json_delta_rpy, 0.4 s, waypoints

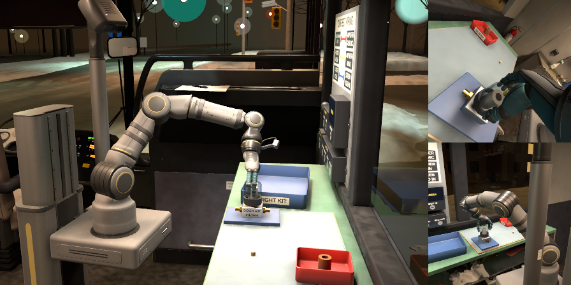R 462 143 968, 0 0 -100, 10 -100 0, 59, tips 13 3 104, 18 75 105, 4 75 105. Base. Camera 714 -1182 1424, -27 94 -22, 96 27 0

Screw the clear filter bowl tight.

{"arm": {"position": {"x": -0.1, "y": -0.5, "z": 0.6}, "rotation": {"roll": -0.1, "pitch": 0.0, "yaw": 38.4}, "thumb": {"thumb_x": 0.1, "thumb_y": 0.0, "thumb_z": 0.0}, "index": {"index_x": -1.0, "index_y": 0.0, "index_z": 0.0}, "middle": {"middle_x": 0.1, "middle_y": 0.6, "middle_z": 0.0}}, "base": {"forward": 0.0, "left": 0.1, "turn_left": 0.0}}
